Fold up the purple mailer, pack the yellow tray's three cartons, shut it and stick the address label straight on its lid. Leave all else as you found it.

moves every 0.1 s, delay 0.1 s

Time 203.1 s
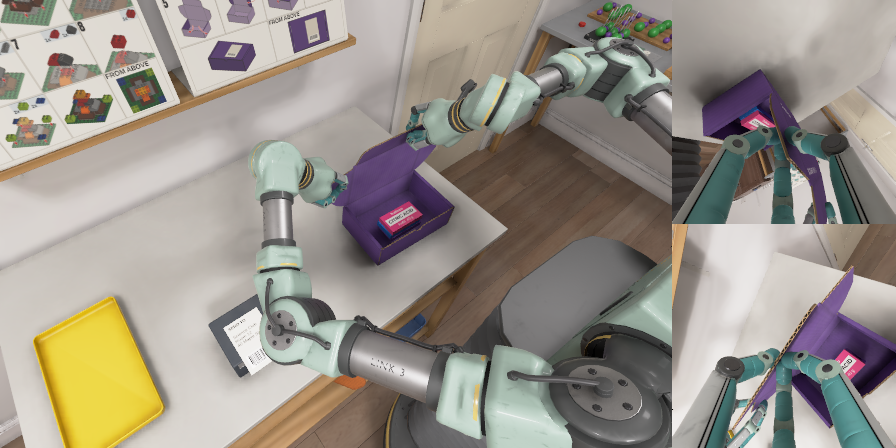C554 R546635411462570560539571441001t500487647i505503646m494503645e630595410 L503659393545577545440489579000t500509646i506496645m496495646e489632300

R509533488530500519500
R507536492528500519500
R504537496527500517500
R501537501524500515500
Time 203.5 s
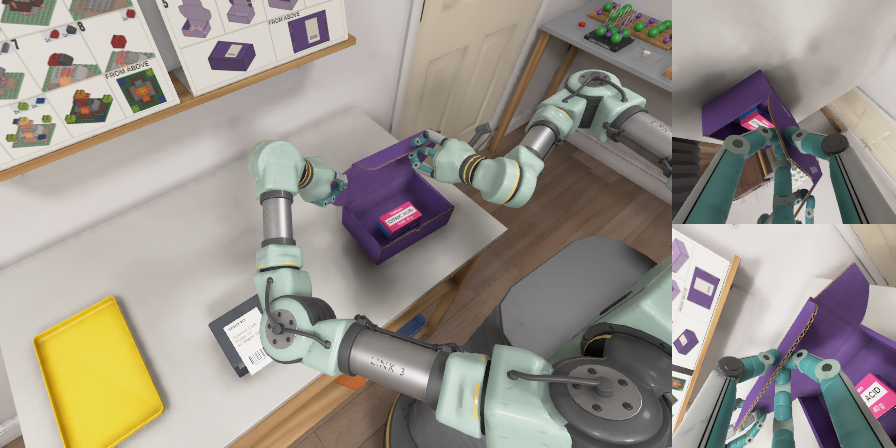C554 R549643408449533579518594472000t500488646i505502645m494502645e628612409 L503659393545577545440489579000t500509646i506496645m495496646e489632300

R500523501514500508500
R502500499499500499500
R503477498485500490500
R501466500477500485500e504452512
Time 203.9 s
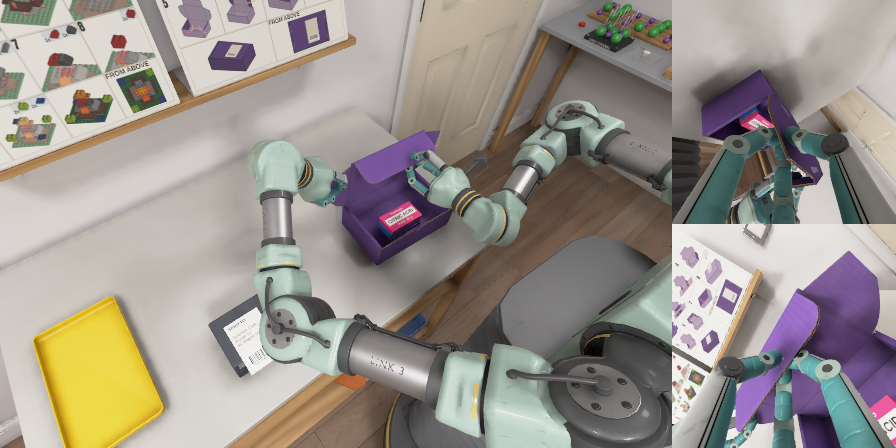C554 R549650408446511583506599491000t500489646i505503646m494503646e628624406 L503659393545577545440489579000t500509646i506495645m495496646e489632300

R500469501479500487500
R500480501487500492500
R501492499
hold
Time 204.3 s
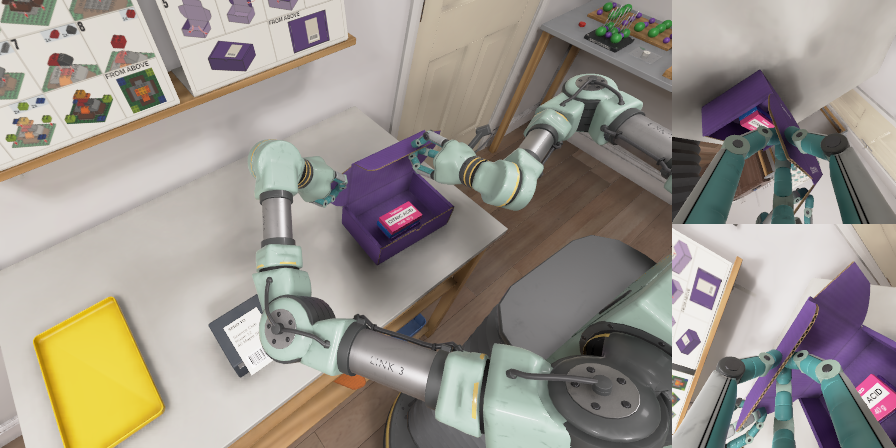C554 R548641408450538578521593468000t500489646i505503646m495503646e629610409 L503659393545577545440489579000t500509646i506495645m495496646e489632300

hold
R502497499498499499500t500513493i485491489m515492489
R502496499497498498500t500504498i495497497m505497497
R503494500496497497500t500499500i501500500m499500500
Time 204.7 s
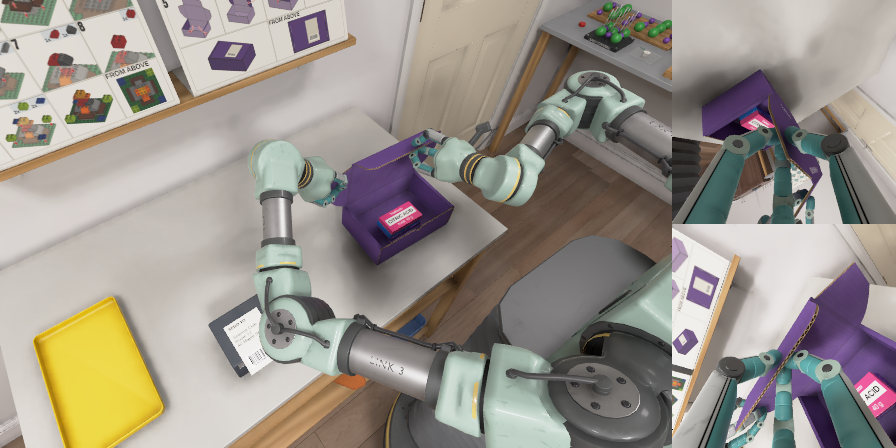C554 R548641408450539577522592467000t500489646i505503646m495503646e629610410 L503659393546577545440490579000t500509646i506495645m495496646e489632300

R504494499496498497500t500498500i502501500m498501500
R510488491496498497500t500498500i503501500m498502500
R516482482495499497500t500497499i503502499m497502499
R526477483491499497500t500488499i512507500m489507500
